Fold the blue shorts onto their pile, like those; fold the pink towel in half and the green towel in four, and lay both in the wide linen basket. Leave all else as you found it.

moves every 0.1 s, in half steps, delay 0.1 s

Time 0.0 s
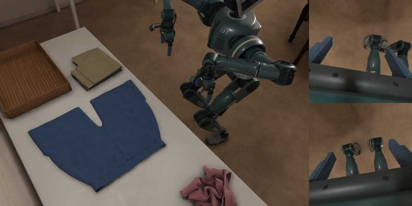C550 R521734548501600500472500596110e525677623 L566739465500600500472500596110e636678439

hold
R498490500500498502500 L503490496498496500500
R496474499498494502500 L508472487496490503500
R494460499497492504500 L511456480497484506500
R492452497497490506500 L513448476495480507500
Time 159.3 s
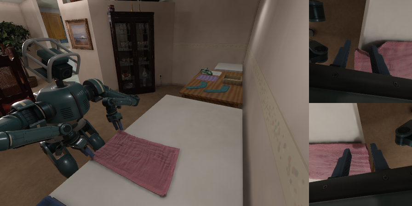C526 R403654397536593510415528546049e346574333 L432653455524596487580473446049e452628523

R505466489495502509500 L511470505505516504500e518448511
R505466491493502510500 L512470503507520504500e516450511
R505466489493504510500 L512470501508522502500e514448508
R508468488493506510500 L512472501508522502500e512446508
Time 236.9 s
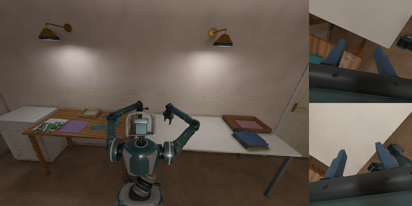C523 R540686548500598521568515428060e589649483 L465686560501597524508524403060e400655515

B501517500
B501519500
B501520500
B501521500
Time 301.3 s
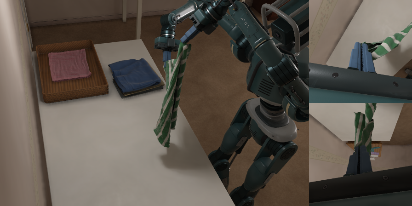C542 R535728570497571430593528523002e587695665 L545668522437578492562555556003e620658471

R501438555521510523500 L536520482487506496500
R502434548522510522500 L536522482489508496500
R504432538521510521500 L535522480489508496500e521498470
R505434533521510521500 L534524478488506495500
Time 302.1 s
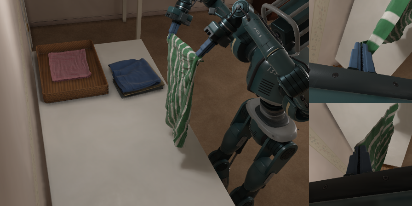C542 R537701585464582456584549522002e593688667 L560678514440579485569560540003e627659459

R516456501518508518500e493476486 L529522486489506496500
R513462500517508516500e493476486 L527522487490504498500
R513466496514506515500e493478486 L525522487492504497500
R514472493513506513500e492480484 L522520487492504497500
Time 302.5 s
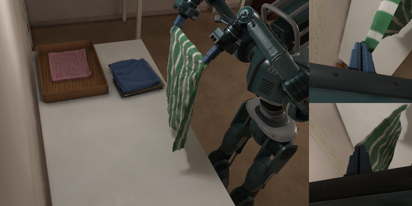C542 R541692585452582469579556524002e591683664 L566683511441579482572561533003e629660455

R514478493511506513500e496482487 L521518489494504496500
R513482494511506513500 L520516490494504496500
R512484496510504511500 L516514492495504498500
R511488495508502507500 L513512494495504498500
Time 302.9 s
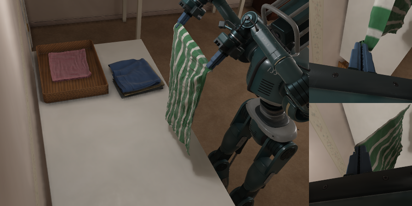C542 R543688584444580477575560526002e591678661 L570687509442579480574561528003e631661453

R505494497504502504500 L507506496
hold
L500500500
R500500500
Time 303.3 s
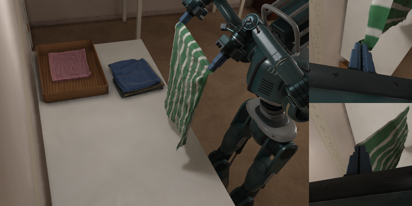C542 R544687584442579480574561526002e591677660 L571687508442579480575561526003e631661452

hold
hold
hold
hold
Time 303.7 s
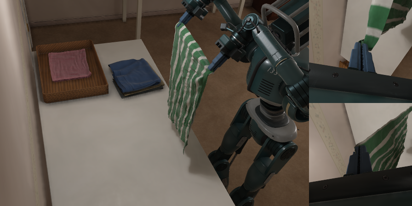C542 R544687584442579479574561526002e591677660 L571687508442579480575561526003e631661452

hold
hold
hold
hold
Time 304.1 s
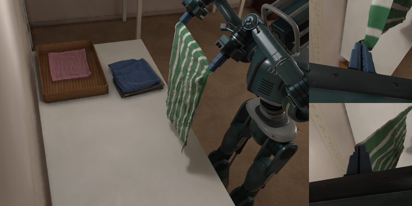C542 R544687584442579479574561526002e591677660 L571687508442579480575561526003e631661452

hold
hold
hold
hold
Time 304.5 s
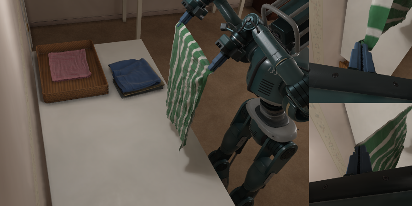C542 R544687584442579479574561526002e591677660 L571687508442579480575561526003e631661452

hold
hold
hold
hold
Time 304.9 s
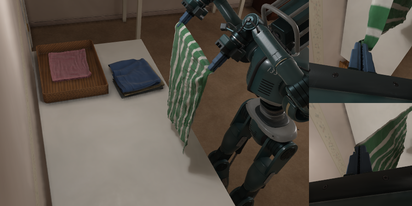C542 R544687584442579479574561526002e591677660 L571687508442579480575561526003e631661452

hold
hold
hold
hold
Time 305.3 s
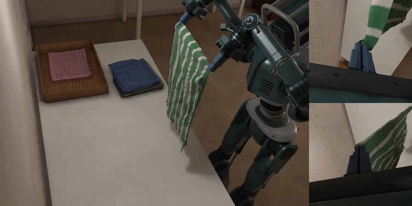C542 R544687584442579479574561526002e591677660 L571687508442579480575561526003e631661452

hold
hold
R514508506 L516512505
R528516511 L530524510
R533522512501500497500 L533530512
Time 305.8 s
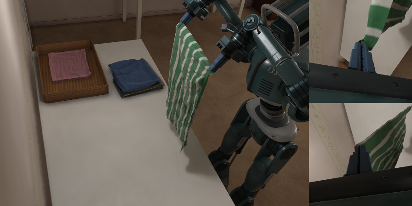C542 R546689584442579479574561527002e591678661 L573689509442579480575561526003e631661452

R530524512 L530532512501500497500
R525526510 L525534510
R521528507e499522512 L521536507501500497500e503500496
R519530506501500497500e496522509 L517538507501500497500
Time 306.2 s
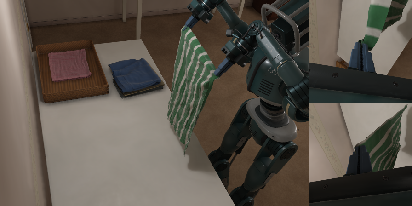C542 R552694586443580480575560527002e593682664 L579696511443580480575560527003e632662451

R513534504 L513540504
R505536502501500497500 L508544503501500497500
R500538500 L500546500
R492542497 L492552497
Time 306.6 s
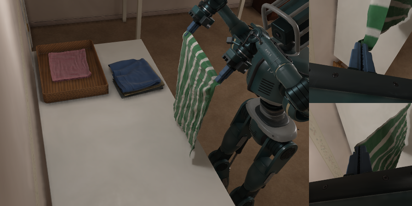C542 R554701587445581480576559527002e592686666 L581705512444581480576559527003e631663450

R485548496 L484556495
R479546493 L479554493
R473542491 L475546490
R468534489 L469536487
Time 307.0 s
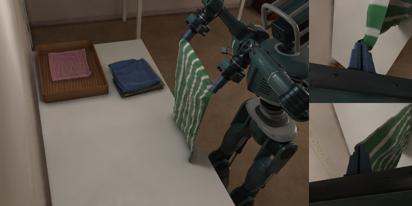C542 R550712586445581480576559527002e591691667 L577717511445581481576559527003e626669448

R462528488499500503500 L463530485498500501500
R456522484 L456524484e490514498
R450518480499500503500 L449520483499500503500e492514497
R445516480499500503500e482488482 L445518479499500503500
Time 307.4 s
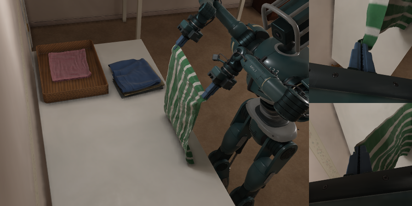C542 R543717583444581480576559527002e589691666 L569722508444581480576559527003e624673448

R443518480499500503500e481488480 L442518478499500503500
R440516479e479490479 L442518478499500503500
R440518479499500503500e476494479 L442520478499500503500
R444520481498500505500e479496479 L445520479499500503500
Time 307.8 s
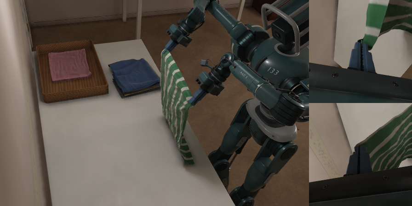C542 R529721578443580480575560526002e583688660 L556727503443579480575561527003e621678447

R448524481 L447524480497500504500
R449526483 L450526480
R448526481499500503500 L450528480499500503500
R451526482 L451528482499500503500
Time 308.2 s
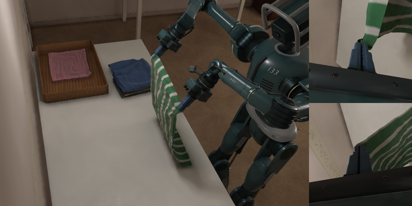C542 R517727574442578479574562526002e578688655 L544732499441578479574562526003e618683447

R452528484497500504500 L451528482
R453530483 L453530483499500503500
R454532485500500504500 L456532484497500504500
R456532484500500504500 L458534483497500504500e485518510
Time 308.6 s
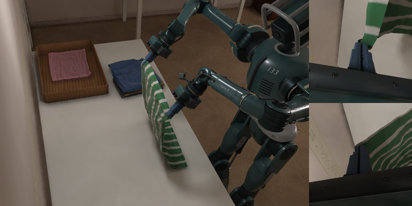C542 R509732571440577479573563525002e574689651 L535738496440577479573563526003e615686448

R459534485e482504478 L459536485499500503500e487518509
R462538486499500503500e482504478 L462538486499500503500e486522507
R462540488499500503500 L463540485499500503500e484526508
R464540487497500504500 L464540487499500503500e486528507
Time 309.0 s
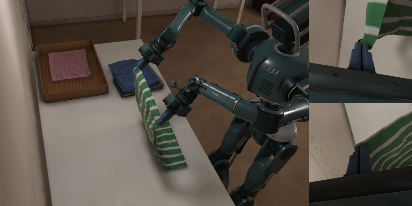C542 R499741567439576479572565525002e569691644 L526746492439576478572565525003e611692451

R465540488 L467542488499500503500e485526510
R468540489499498503500 L470542488499500503500
R470540490 L472540489499500503500
R473540491499500503500 L474542488499500503500
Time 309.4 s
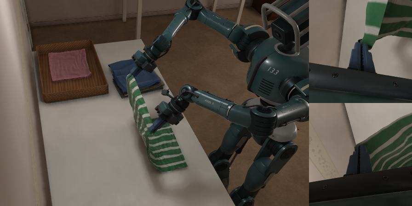C542 R493749565438575477571566525002e566693641 L520754490438575478571566525003e608696452

R476538492 L475540490
R479540493499500503500 L478540491499500503500
R479538493500500504500 L480540492
R479538493 L480540492499500503500
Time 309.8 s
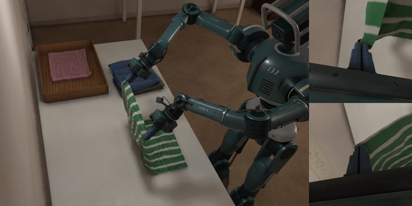C542 R488758564437574477570567525002e563697637 L514763488436574478570567525003e606702454

R481538494499500503500 L481538494499500503500
R484538495 L484538495
R484536495499500503500 L486536494499500503500
R486536494499500503500 L487536493e494518510
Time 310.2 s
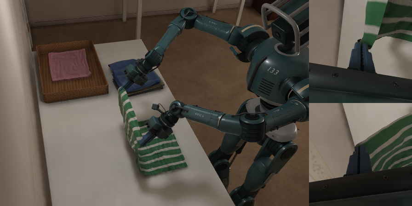C542 R484766562436573477569568525002e561702634 L510771487435573478569568524003e604708456

R488534495 L488534495498500501500e493514513
R493520499e495506489 L495522498
Re497498495
L500498500
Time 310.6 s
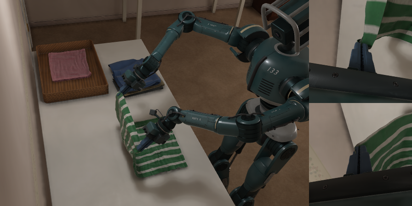C542 R482771561435572477568569524002e559704631 L508777486435572477568569524003e603711459

L500500500
hold
hold
hold
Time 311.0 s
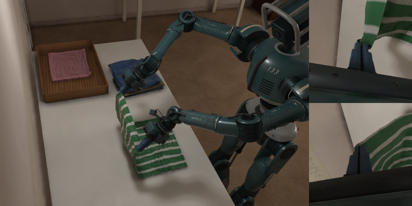C542 R482771561435572477568569524002e559704631 L508777486435572477568569524003e603711459

hold
hold
hold
hold
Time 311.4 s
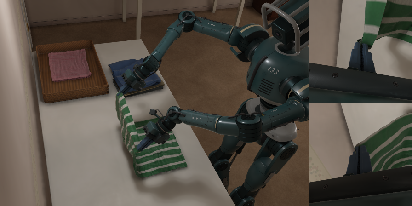C542 R482771561435572477568569524002e559704631 L508777486435572477568569524003e603711459

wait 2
Re500500500 Le501504497
Re500502500 Le501504497
Re501506502 Le501506497
R500498500e502508504 L500498500e504504498
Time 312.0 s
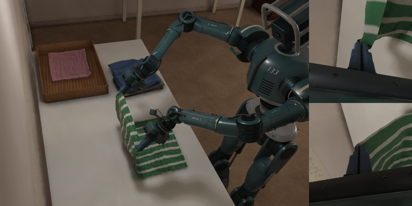C542 R482771561435572477568569524002e559705631 L509777486435572477568569524003e603712459

Re504510503 Le503508496
hold
Re504514504 Le503512496
Re504518507 L499496498e504514496
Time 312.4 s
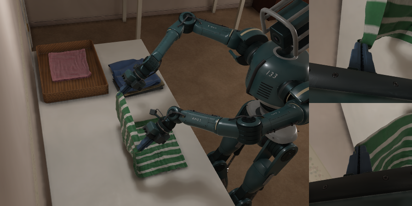C542 R482771561435572477568569524002e560707631 L508776486435572477568569524003e603714458

Re505522506 Le504518496
Re504520504 Le504516496
Re505522506 Le505520497
Re505522506 Le505518497
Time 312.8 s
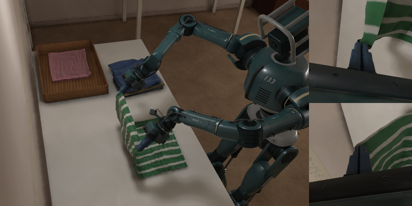C542 R482771561435572477568569524002e561712632 L509776486435572477568569524003e604718457

R500498500e504522504 Le504518498
Re504522504 Le504516498
Re504520504 Le504516498
Re505518502 Le504516498
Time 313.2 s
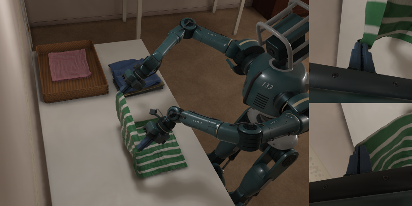C542 R482771561435572477568569524002e562716633 L509776486435572477568569524003e605722457

Re505520502 Le504518500
R501500502e506526504 Le504520500
Re506526504 Le504522500
Re505526502 Le504522500
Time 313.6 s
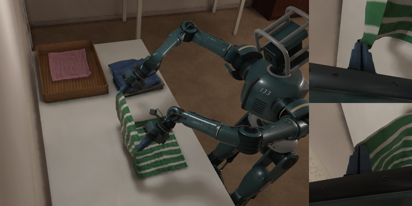C542 R482771561435572477568569524002e562720633 L509777486435572477568569524003e605725457

Re504526500 Le504522500
Re504526500 Le504522500
R500500500e504524500 Le504522503
Re504524500 L499500498501498502500e504520503
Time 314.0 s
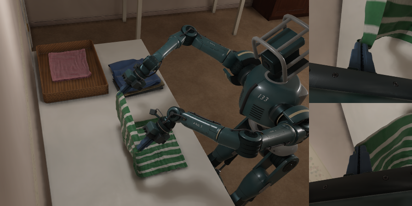C542 R482771561435572477568569524002e563725633 L509776486435572477568569524003e606729457

Re504526498 Le504522503
R500500500e504524498 L500500500500500500500e504520503
Re504518498 Le502516504
Re502512499 Le502512504
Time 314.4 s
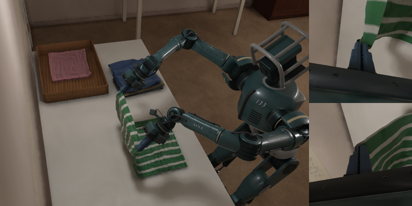C542 R482771561435572477568569524002e564731633 L509777486435572477568569524003e607734457

hold
R500502500e500508500 L500502500e501506502
hold
hold
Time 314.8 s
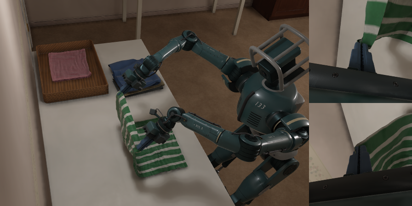C542 R482771561435572477568569524002e564733633 L509777486435572477568569524003e607736458

hold
hold
hold
R509502504 L504502503
R521502510499500503500 L509502504
